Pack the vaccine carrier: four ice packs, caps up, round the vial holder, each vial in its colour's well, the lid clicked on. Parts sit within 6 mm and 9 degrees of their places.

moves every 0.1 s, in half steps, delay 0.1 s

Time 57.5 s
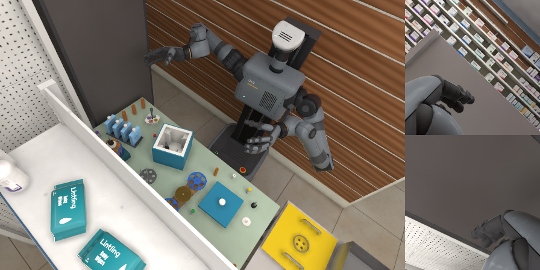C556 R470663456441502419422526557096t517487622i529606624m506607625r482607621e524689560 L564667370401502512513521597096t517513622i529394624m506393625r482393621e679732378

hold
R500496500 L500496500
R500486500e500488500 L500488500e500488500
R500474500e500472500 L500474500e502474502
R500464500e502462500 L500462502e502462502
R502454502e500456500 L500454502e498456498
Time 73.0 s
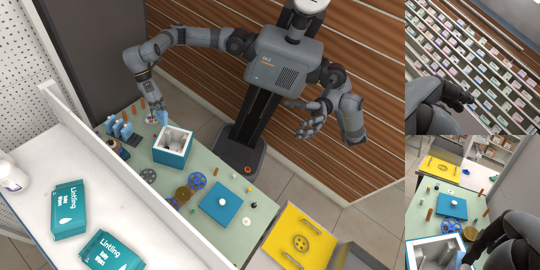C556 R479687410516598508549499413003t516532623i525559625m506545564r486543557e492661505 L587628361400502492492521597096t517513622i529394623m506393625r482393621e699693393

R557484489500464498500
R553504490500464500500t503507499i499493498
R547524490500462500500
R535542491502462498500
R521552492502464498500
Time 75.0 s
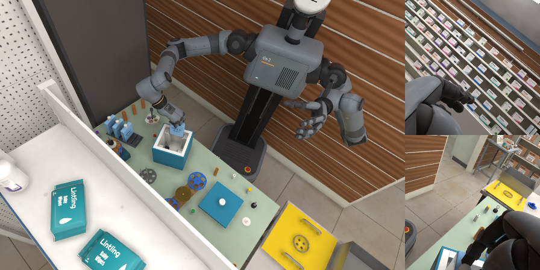C556 R497707406510598515587499451004t518532624i525559625m506545564r486543557e492672492 L587628361400502492492521597096t517513622i529394623m506393625r482393621e699693393

hold
hold
hold
hold
R500524498500498500500
R500552498
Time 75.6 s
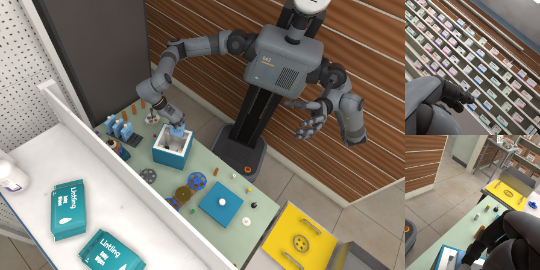C556 R497708406510598515587499451004t518532624i525559625m506545564r486543557e492673492 L587628361400502492492521598096t517513622i529394623m506393625r482393621e699693393

R500568498
R500568498
R498560500e506514498
R500548500500500502500
R500536500
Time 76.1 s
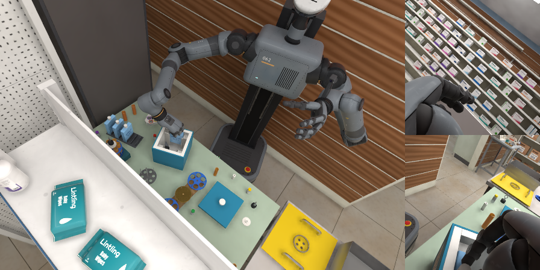C556 R497726406510598516588499452004t518532624i525559625m506545564r486543557e494678492 L587627361400502492492521598096t517513622i529394623m506393625r482393621e699692393

R500526500
R500512500t501507498
hold
hold
R500500500t501503499i500496499
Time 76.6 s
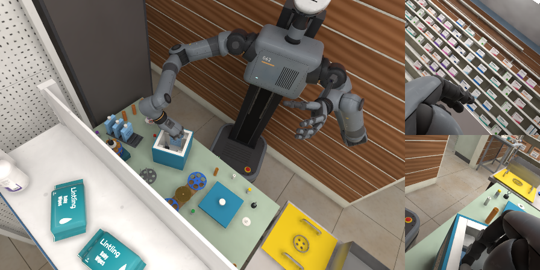C556 R497730406509598516588500452003t517532624i525559625m506545564r486543557e495680491 L587627361400502492492521597096t517513622i529394623m506393625r482393621e699692393

Rt501500500i500501500
Rt500499500
Rt500499500i500502500
Rt500498500i500502500
Rt500497500i500503500
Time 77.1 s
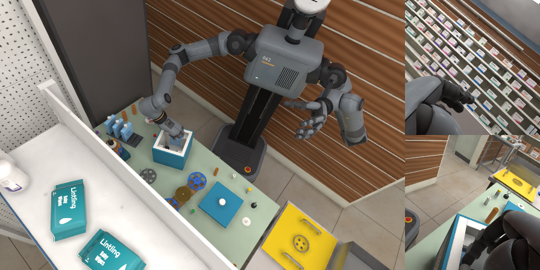C556 R497731406509598516588500452007t517530624i525561625m506545564r486543557e495680491 L587628361400502492492521597096t517513622i529394623m506393625r482393621e699693393

Rt500494500i501506500m500499504r500499504
Rt500496500m500499507r500499505
Rt500498500m500499508r500499505
Rr500499505
Rm500500504r500499504
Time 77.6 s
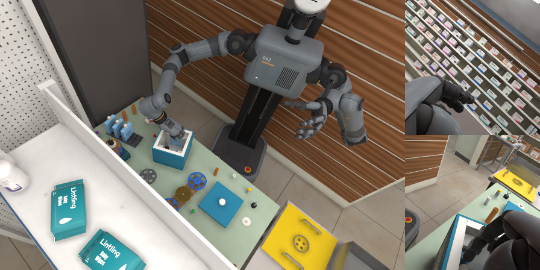C556 R497731406509598516588500452014t517525624i525567625m506544572r487542562e495680491 L587627361400502492492521597096t517513622i529394623m506393625r482393621e699692393

Rr500499504
hold
hold
R500476500t500496500i501505500
R500452500500502500500t500493500i501507500
R500444500500514500500
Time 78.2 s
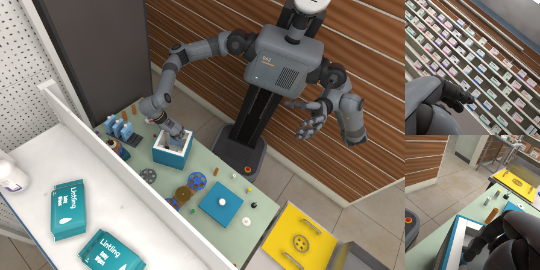C556 R497727406509598515588499452016t517524624i526569625m506544574r487541566e494678492 L587628361400502492492521598096t517513622i529394623m506393625r482393621e699692393

R496448502500528500500
R483462507500536498500
R465480509500538498500
R451492510500536500500
R445498510500536500500
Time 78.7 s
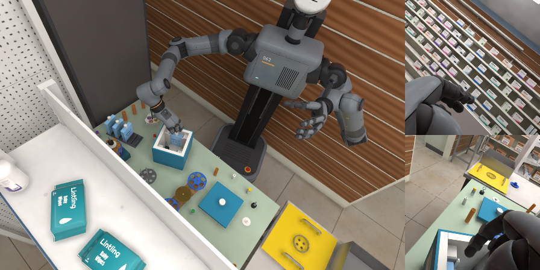C556 R493717407513598513573499431024t517519624i526574625m506544574r487541566e494674499 L587627361400502492492521597096t517513622i529394623m506393625r482393621e699693393

R443500513498536500500
R445502512498536500500
R445504512500536500500
R445504512500538500500
R445504512500536502500e504488524
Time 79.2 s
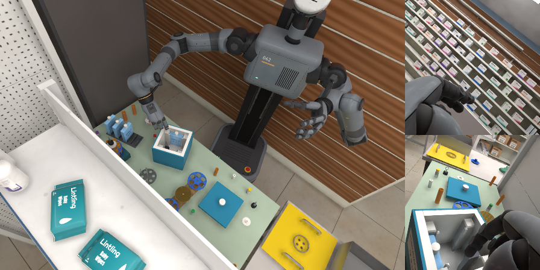C556 R476717410518598507542499409024t517519624i526574625m506544574r487541566e496672507 L587627361400502492492521597096t517513622i529394623m506393625r482393621e699692393

R443504511500536502500e501488518
R443504511500536500500e503492516
R445504512500536500500
R445504512500536502500
R445506512498538502500
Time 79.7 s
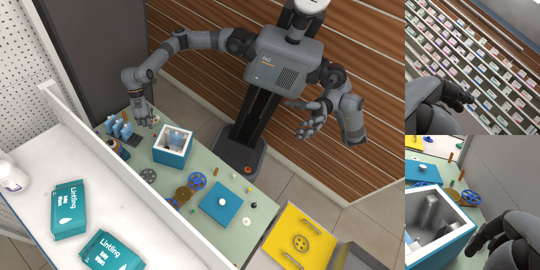C556 R462719413519598501512499401024t517519624i526574625m506544574r487541566e496670510 L587627361400502492492521597096t517513622i529394623m506393625r482393621e698693393

R445504510498538500500
R447506512500536500500
R447506512500536502500
R447508512500536502500
R447508510500536502500
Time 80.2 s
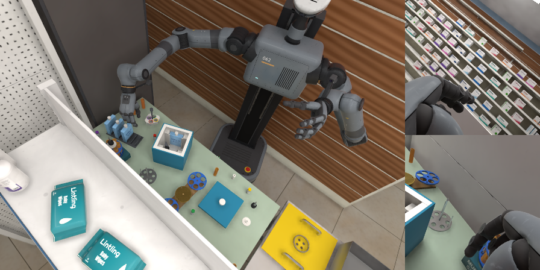C556 R446720416518598494473499404024t517518624i526574625m506544574r487541566e497670513 L587628361400502492492521597096t517513622i529394623m506393625r482393621e698693393

R447510510500536500500
R451512512498536500500
R459518511498536502500
R476526506500528502500
R492530503500518502500
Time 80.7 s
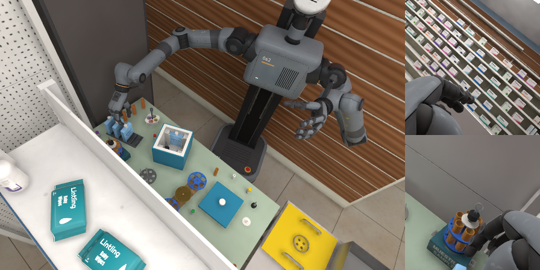C556 R433724419515598488445499416024t517518624i526574625m506544574r487541566e497670513 L587628361400502492492521598096t517513622i529394623m506393625r482393621e698693393

R500520500
R502508500500502500500
hold
hold
R500508496t500505500i500497500
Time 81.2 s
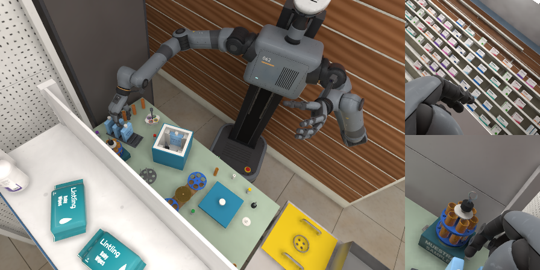C556 R432728419514598487438499421024t517518624i526574625m506544574r487541566e498672513 L587627361400502492492521597096t517513622i529394623m506393625r482393621e698693393

R498518494500498502500t500507500i500495500
R498524496t500507500i500495500e497506490
R498526498t500506500i500495500e500504494
R500518500t500505500i500495500
R500510502t500505500i500495500
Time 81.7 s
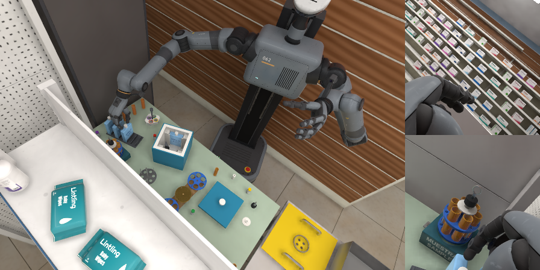C556 R432733418513598488439498421014t517526624i525569625m506544574r487541566e497673511 L587627361400502492492521597096t517513622i529394623m506393625r482393621e699693393

R500504502t500505500i500494500
Rt500505500i500494500
Rt499506500i499494500
Rt500506500i500494500
Rt500504499i500497499
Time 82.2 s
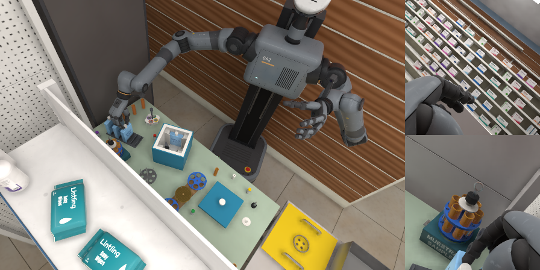C556 R432734418513598488439498421004t517532624i525561625m506544574r487541566e498674511 L587627361400502492492521597096t517513622i529394623m506393625r482393621e699693393

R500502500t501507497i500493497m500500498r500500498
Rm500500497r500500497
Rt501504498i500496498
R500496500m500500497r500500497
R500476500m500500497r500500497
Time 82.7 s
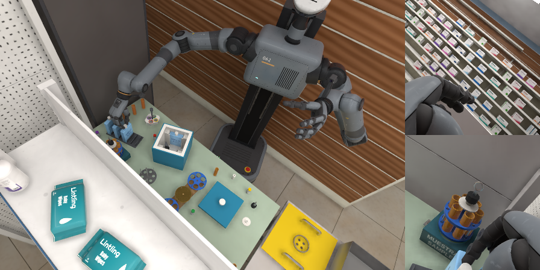C556 R432734418513598488439498421003t517533623i525560625m506544572r487541564e498674511 L587628361400502492492521598096t517513622i529394623m506393625r482393621e699693393

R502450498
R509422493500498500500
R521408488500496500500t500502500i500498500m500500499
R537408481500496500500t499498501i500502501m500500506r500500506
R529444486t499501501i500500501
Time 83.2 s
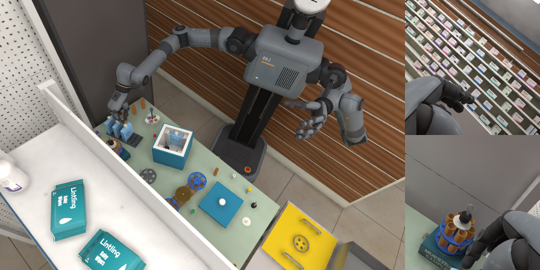C556 R435716416513598488440498420000t518537622i524556624m506544569r487541561e496665515 L587627361400502492492521597096t517513622i529394623m506393625r482393621e699693393

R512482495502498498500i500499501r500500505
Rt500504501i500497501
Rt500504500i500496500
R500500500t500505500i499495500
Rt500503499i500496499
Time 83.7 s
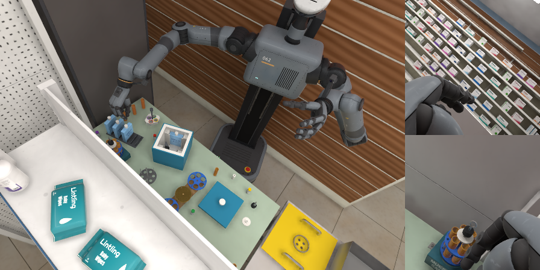C556 R438712415514598489441499419000t517539624i524555625m506544575r487540567e496664515 L587628361400502492492521598096t517513622i529394623m506393625r482393621e699693393

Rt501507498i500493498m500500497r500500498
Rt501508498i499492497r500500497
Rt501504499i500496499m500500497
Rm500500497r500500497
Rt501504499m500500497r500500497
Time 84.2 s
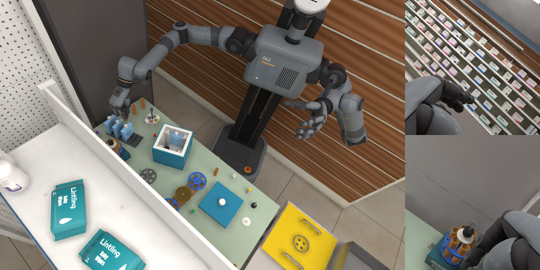C556 R438712415514598489441499419000t516542624i524552625m506544572r487541564e496664515 L587627361400502492492521597096t517513622i529394623m506393625r482393621e699693393

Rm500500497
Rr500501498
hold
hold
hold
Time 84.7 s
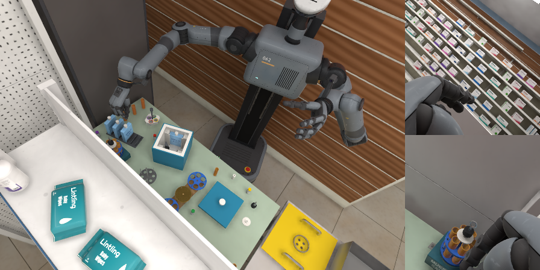C556 R438712415514598488441499419000t516541624i524552625m506544569r487541561e496664515 L587627361400502492492521597096t517513622i529394623m506393625r482393621e699693393

hold
R494516504500502500500t501503499
R487536511t500499500i500501500m500500501r500499501
R479554516500502500500t500487500i501512501m500500504r500499504
R475562516498504500500t500479500i502523501m500500506r500499505
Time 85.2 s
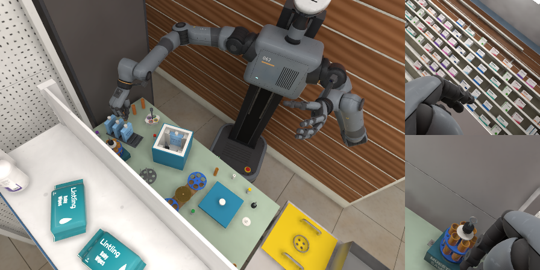C556 R436717417514598488440499420000t516540624i524553625m506544569r487541561e497667514 L587627361400502492492521597096t517513622i529394623m506393625r482393621e699693393

R481556514t500479500i502521500r500500505
R489540511500504502500r500500503
R494520504i500504499
Rt501498500
hold
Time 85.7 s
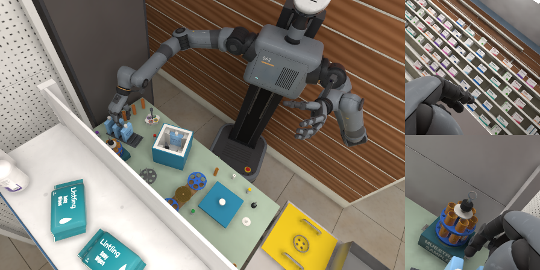C556 R432728419513598488438498421024t516519624i526574625m506544575r487540567e498671513 L587627361400502492492521597096t517513622i529394623m506393625r482393621e698693393

hold
R500510496500498500500t500505500i500497500
R499520490t500506500i500494500
R499526492t500506500
R500528498t500505500i500494500
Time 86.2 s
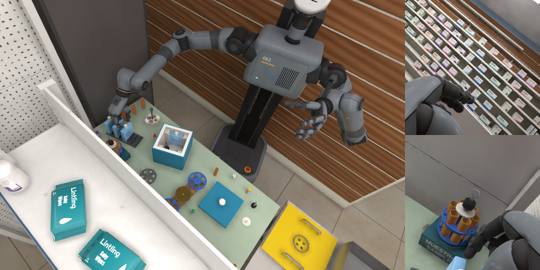C556 R432732418513598488439499421017t517523624i526569625m506544575r487540567e497674511 L587628361400502492492521598096t517513622i529394623m506393625r482393621e699693393

R500520500t500505500i500494500
R500512502t500505500i500494500
Rt500505500i500494500
Rt500505500i500494500
Rt500506500i500494500
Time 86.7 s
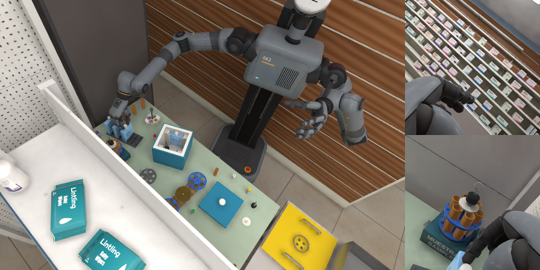C556 R432734418513598488439498421008t517528624i525562625m506544575r487540567e498675511 L588627361400502492492521597096t517513622i529394623m506393625r482393621e699693393

Rt500506500i500498500
R500506500t500507499
Rt500503499i500496499
Rt500506498i499491497m500500499r500500499
Rt501509497i499487496m500500497r500500497
Rt501510497
Rm500500497r500500497
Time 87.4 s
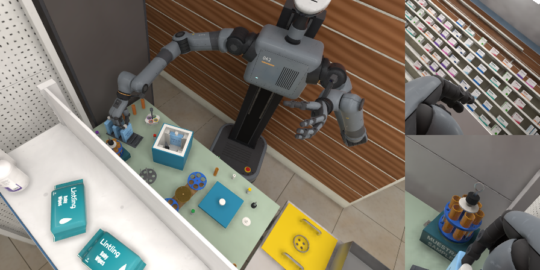C556 R432734418513598488439498421003t517532624i525559625m506544574r487540566e498675511 L587627361400502492492521597096t517513622i529394623m506393625r482393621e699693393

Rm500500497r500500497
Rm500500497r500500497
hold
Rm500500497r500500497
hold
R500502502
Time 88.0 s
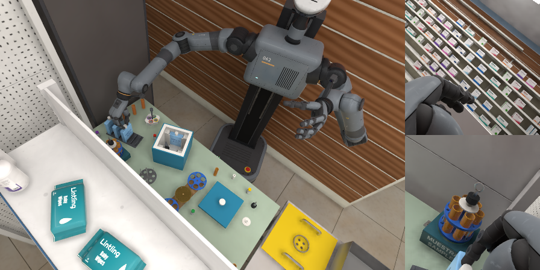C556 R432734418513598488439498421003t517532624i525558625m506544568r487540561e498675511 L587627361400502492492521597096t517513622i529394623m506393625r482393621e699693393

R500484502m500500497r500501498
R500458500
R502428498500498500500t502509498i499491497r500501498
R508408495500496500500t502510497i499490496m500501498r500501499
R521402490500496500500r500501499e493452515
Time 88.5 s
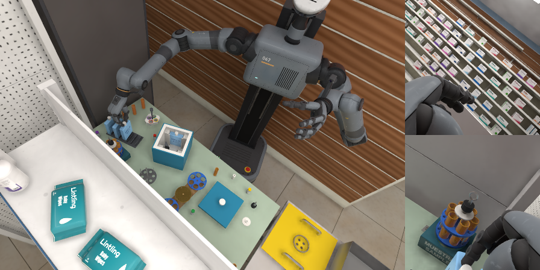C556 R432724418513598488439499420003t516532624i524558625m506544564r487542557e496669513 L587627361400502492492521597096t517513622i529394623m506393625r482393621e698693393

R537408485500496498500r500501499
R557420479500496498500
R572434474500494500500
R584448471500494500500
R590460469
